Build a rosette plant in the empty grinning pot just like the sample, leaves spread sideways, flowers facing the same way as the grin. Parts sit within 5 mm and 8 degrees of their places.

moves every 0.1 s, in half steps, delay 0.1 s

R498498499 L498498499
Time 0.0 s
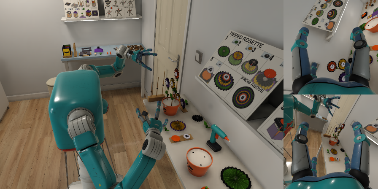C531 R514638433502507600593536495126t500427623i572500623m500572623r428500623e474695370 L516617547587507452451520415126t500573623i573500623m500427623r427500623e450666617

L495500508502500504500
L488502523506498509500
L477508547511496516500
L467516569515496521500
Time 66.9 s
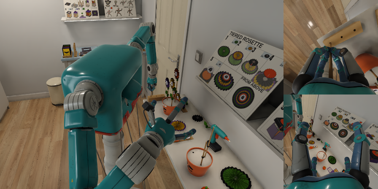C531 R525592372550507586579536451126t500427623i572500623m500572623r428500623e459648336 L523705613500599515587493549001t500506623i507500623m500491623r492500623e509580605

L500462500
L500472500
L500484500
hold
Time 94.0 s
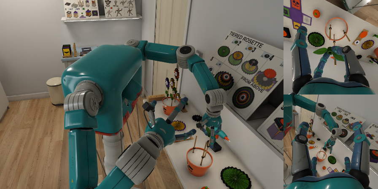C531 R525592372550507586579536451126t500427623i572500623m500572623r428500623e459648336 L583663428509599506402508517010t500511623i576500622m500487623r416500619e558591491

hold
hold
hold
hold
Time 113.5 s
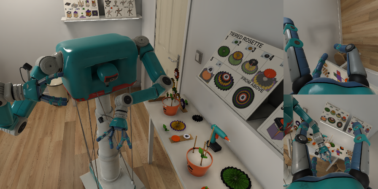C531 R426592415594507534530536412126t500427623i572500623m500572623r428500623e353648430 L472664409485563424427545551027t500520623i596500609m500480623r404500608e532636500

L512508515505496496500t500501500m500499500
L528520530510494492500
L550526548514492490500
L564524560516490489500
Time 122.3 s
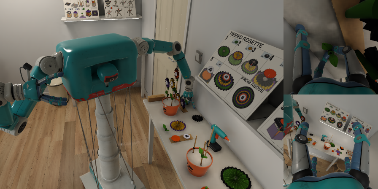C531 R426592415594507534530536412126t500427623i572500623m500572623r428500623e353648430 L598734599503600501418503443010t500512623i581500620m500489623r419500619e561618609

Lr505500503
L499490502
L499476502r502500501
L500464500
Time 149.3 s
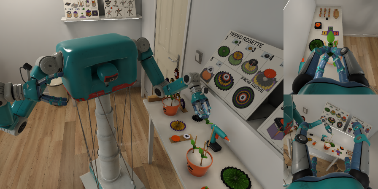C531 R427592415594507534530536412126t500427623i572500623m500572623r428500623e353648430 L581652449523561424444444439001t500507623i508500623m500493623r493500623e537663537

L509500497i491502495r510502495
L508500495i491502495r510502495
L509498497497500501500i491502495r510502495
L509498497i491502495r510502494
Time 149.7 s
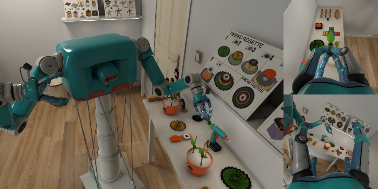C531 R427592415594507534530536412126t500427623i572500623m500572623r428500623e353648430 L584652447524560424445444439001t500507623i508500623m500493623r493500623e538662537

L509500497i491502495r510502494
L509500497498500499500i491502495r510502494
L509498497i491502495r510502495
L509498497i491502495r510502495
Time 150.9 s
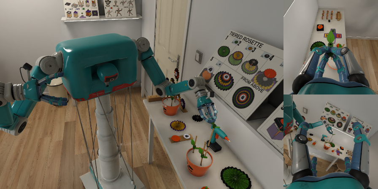C531 R427592415594507534530536412126t500427623i572500623m500572623r428500623e353648430 L588656444525558422445443439001t500507622i508500623m500493623r493500623e539662536

Li491502495r510502494
Li491502495r510502495
Li491502495r510502495
L499504502501500503500i491502495r510502495
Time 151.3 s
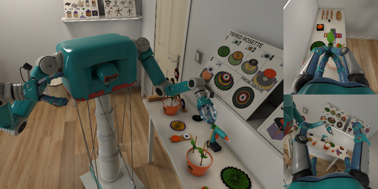C531 R427592415594507534530536412126t500427623i572500623m500572623r428500623e353648430 L588656445525558422445443439001t500507622i508500623m500493623r493500623e539662536

L497514501502502504500i491502495r510502494
L497522501503502502500i491502495r510502494
L497524501503500502500i491502495r510502494e491506499
L497530501i491502495r510502495e486508500
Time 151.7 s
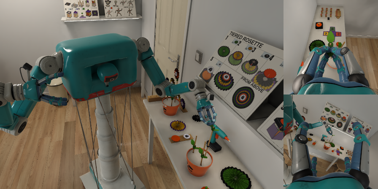C531 R427592415594507534530536412126t500427623i572500623m500572623r428500623e353648430 L588660445523560424446443438001t500507622i508500623m500493623r493500623e538662537

L497542501i491502495r510502495e484512506
L498550503i491502495r510502495e485514512
L498554503i491502495r510502494e484514514
L499552502500504500500i491502495r510502494e490510512
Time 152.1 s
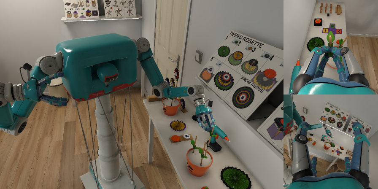C531 R427592415594507534530536412126t500427623i572500623m500572623r428500623e353648430 L588671445523560424446443438001t500507622i508500623m500493623r493500623e535665539

L499554502500510500500i491502495r510502494e496506514
L501550503500510500500i491502495r510502495e497504512
L500546504i491502495r510502495
L498538503i491502495r510502495
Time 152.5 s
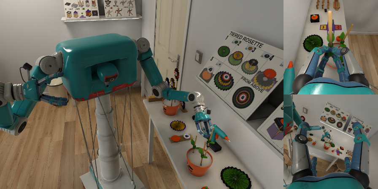C531 R427592415594507534530536412126t500427623i572500623m500572623r428500623e353648430 L588681445519561423443443441001t500507622i508500623m500493623r493500623e534666541

L497524501i491502495r510502494
L497510501i491502495r510502494
L499502502i491502495r510502494
Li491502496r510502495
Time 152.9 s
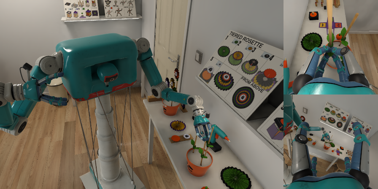C531 R427592415594507534530536412126t500427623i572500623m500572623r428500623e353648430 L587686445519561423443443441001t500507622i508500623m500493623r493500623e533667542

Li491502496r510502495
Li491502495r510502495
Li491502495r510502494
L500496500i491502495r510502494
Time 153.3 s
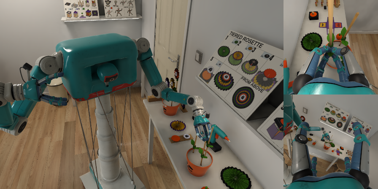C531 R427592415594507534530536412126t500427623i572500623m500572623r428500623e353648430 L587686445519561423443443441001t500507622i508500623m500493623r493500623e533667542

Li491502495r510502494
L500496500i491502495r510502495
Li491502495r510502495
Li491502495r510502495
Li491502495r510502494
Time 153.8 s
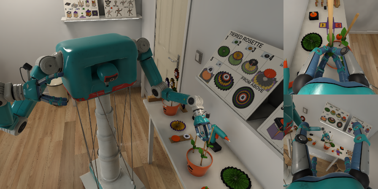C531 R427592415594507534530536412126t500427623i572500623m500572623r428500623e353648430 L588686445519561423443443441001t500507622i508500623m500493623r493500623e533667542

Lt500495497i494502496m500507496r507502496
Lt500498499i498501499m500502499r503501499
Lt500501500i501500500m500499500r499500500
Lt500502500i502500500m500498500r498500500
Lt500503500i503500500m500497500r497500500
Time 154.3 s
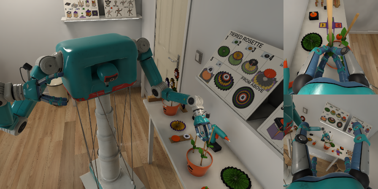C531 R427592415594507534530536412126t500427623i572500623m500572623r428500623e353648430 L588686445519561423443443441005t500509623i509500623m500491623r491500624e533667542

Lt500504500i504500500m500496500r496500500
Lt500508500i508500500m500492500r491500500
Lt500506500i506500500r493500500
hold
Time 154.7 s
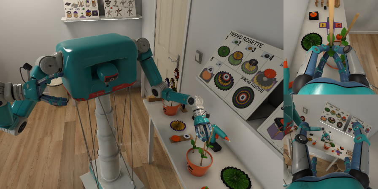C531 R427592415594507534530536412126t500427623i572500623m500572623r428500623e353648430 L588686445519561423443443441018t500516623i515500623m500485623r485500623e533667542

Lm500498500r498500500
hold
hold
L494482520t500504500i505500500m500496500r496500500
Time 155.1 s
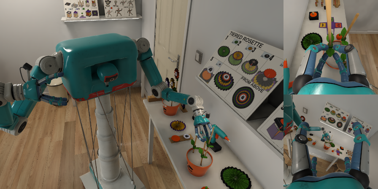C531 R427592415594507534530536412126t500427623i572500623m500572623r428500623e353648430 L588686445519561423443443441021t500517623i517500623m500483623r483500623e533667542

L489468540t500507500i507500500m500493500r493500500
L479460563497498498500r494500500
L471458579493496496500e463530562
L462464592490494494500e445534574
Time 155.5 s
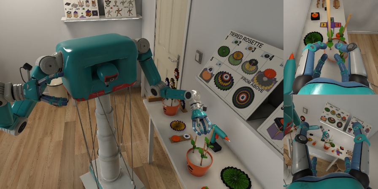C531 R427592415594507535530536412126t500427623i572500623m500572623r428500623e353648430 L584679457521559422443442442034t500524623i523500623m500477623r477500623e529671552

L459468597487492491500e434532584
L461470598485492490500
L467468600487492491500
L471468600488494492500
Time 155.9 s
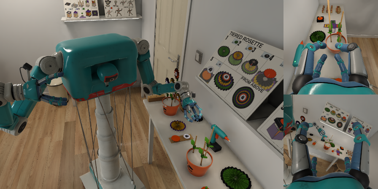C531 R427592415594507535530536412126t500427623i572500623m500572623r428500623e353648430 L576672478530549418443440444035t500524623i524500623m500476623r476500623e516676570

L477466602492496495500e452496583
L485462602497496498500e466490578
L491460603502498501500e484482580
L499460602507500504500
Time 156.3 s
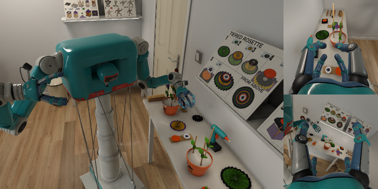C531 R426592415594507535530536412126t500427623i572500623m500572623r428500623e353648430 L572665500533546418443440444035t500524623i524500623m500476623r476500623e509674588

L507458600512502508500
L518460597520506510500
L528462594525508513500
L533468585528508516500
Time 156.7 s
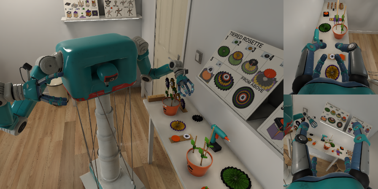C531 R426592415594507535530536412126t500427623i572500623m500572623r428500623e353648430 L575658519528556422445443439035t500524623i524500623m500476623r476500623e514668600

L536476578531506515500
L538482567532506516500e571442534
L538490560534508517500e567444522
L536498554534508514500
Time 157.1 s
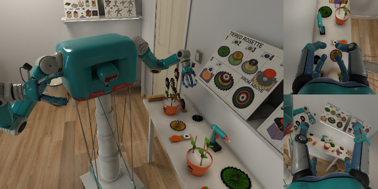C531 R426592415594507534530536412126t500427623i572500623m500572623r428500623e353648430 L582654535516575436448452430035t500524623i524500623m500476623r476500623e530655611

L534506550534506514500
L533514549534504514500e546442517
L533522549535504513500e541430524
L530536553536504511500e532436521
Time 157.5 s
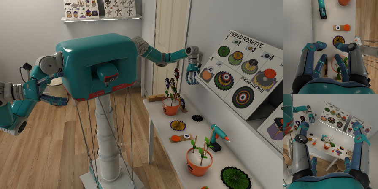C531 R426592415594507534530536412126t500427623i572500623m500572623r428500623e353648430 L590657548503592460449467421035t500524623i524500623m500476623r476500623e543638617

L527546555536504511500
L523562560535502508500
L518572564532500506500
L511578569527500503500
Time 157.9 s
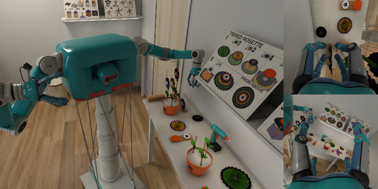C531 R426592415594507534530536412126t500427623i572500623m500572623r428500623e353648430 L595669559497598482449483416035t500524623i524500623m500476623r476500623e546632618

L505578570522500500500
L501574569515498498500e471514515
L498564565511498498500
L497548553508500498500
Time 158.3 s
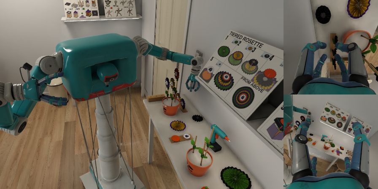C531 R426592415594507534530536412126t500427623i572500623m500572623r428500623e353648430 L596687576497600497450495414035t500524623i524500623m500476623r476500623e541633622

L500530538
L499512521
hold
L500498500
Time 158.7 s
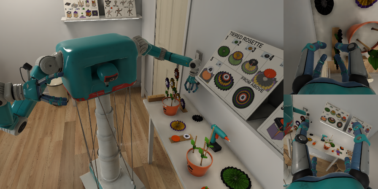C531 R426592415594507534530536412126t500427623i572500623m500572623r428500623e353648430 L596691581497600499449497414035t500524623i524500623m500476623r476500623e539633623

hold
hold
Le510470511
Le521434518
Le530416517
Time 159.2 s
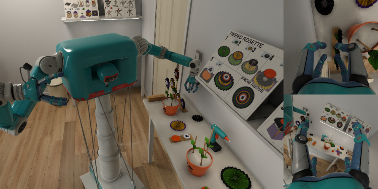C531 R426592415594507534530536412126t500427623i572500623m500572623r428500623e353648430 L596691581497600499449497414035t500524623i524500623m500476623r476500623e541627625

Le530414509
Le531418501
Le535416489
Le535418482
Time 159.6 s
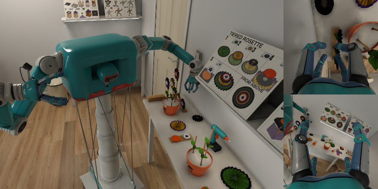C531 R426592415594507534530536412126t500427623i572500623m500572623r428500623e353648430 L596691581497600499449497414035t500524623i524500623m500476623r476500623e546613626

L500496500e534422477
Le532424468
L498498499e532426461
Le532434454
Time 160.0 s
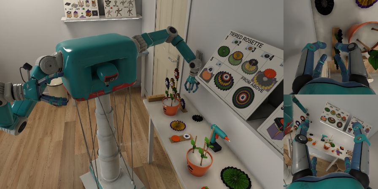C531 R426592415594507534530536412126t500427623i572500623m500572623r428500623e353648430 L596691581497600499450497414035t500524623i524500623m500476623r476500623e555592619

Le530440450
Le526446448
Le523460453
Le515478469
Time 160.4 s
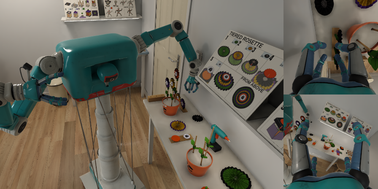C531 R426592415594507534530536412126t500427623i572500623m500572623r428500623e353648430 L596691581497600499450497414035t500524623i524500623m500476623r476500623e560583610

hold
L499498502
hold
hold
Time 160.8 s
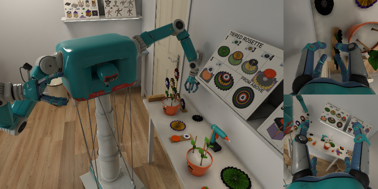C531 R426592415594507534530536412126t500427623i572500623m500572623r428500623e353648430 L596691581497600499450497414035t500524623i524500623m500476623r476500623e562580607

hold
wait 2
L488510500501500498500t500499500i497500499m500503499r503500499
L477526499t500495498i492500497m500508497r509500497
L469536499500500496500t500499500i498500499m500502499r502500499
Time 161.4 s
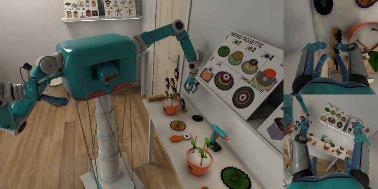C531 R426592415594507534530536412126t500427623i572500623m500572623r428500623e353648430 L594694581498600499450498414030t500523622i521500622m500479622r479500622e561583609

L468540498t500497499i495500498m500505498r506500498
L467540496500502496500t500502501i502500501m500499501r499500501
L467540496t500498499i497500499m500504499r504500499
L474536495t500500501i503500502m500497502r497500502
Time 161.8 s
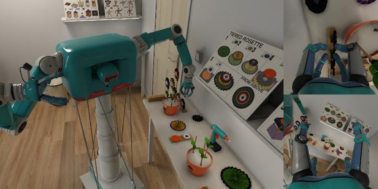C531 R426592415594507534530536412126t500427623i572500623m500572623r428500623e353648430 L588702580500600499449500414027t500522622i519500621m500481622r482500622e559589613

L482534498501500498500t500498500i499500500m500501500r502500500
L492532502t500495499i494500498m500506498r506500498
L497530501t500501501i502500501m500498501r497500501
L500528500t500502501
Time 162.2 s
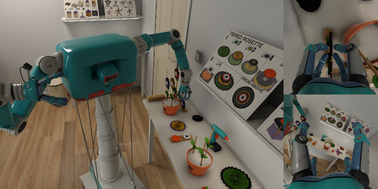C531 R426592415594507534530536412126t500427623i572500623m500572623r428500623e353648430 L584711580501600500449501414021t500518622i517500621m500484621r485500621e557601617

L501524503
L501514503
Lr499500500
hold
